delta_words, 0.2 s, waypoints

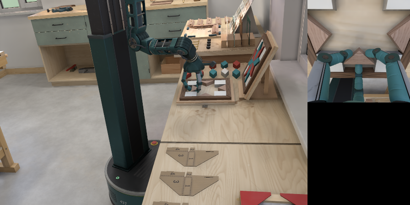R 136 604 1377, 0 100 1, -65 0 -76, 33, tips 0 -25 152, 23 13 152, -20 12 152. Base. Camera 635, -5 43 90, 99 11 0

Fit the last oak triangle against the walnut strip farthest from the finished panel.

R left 1 up 3 tipaway 1 tipleft 6 open 1t500500500i499500500m499501501 B500500500
